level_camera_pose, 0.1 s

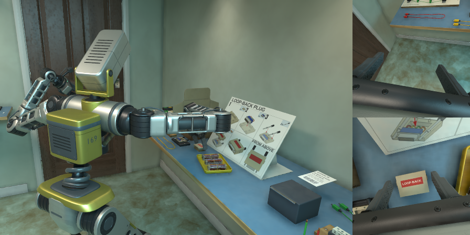R 146 506 1239, 30 94 15, 44 0 -90, 80. L -542 291 1408, 47 59 66, 55 39 -74, 110. Camera 536, 1 28 96, 100 -3 0
R536627560530594515544500410080 L364573602547559566555539426110

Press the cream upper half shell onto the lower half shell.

R537627560530594515544500410077
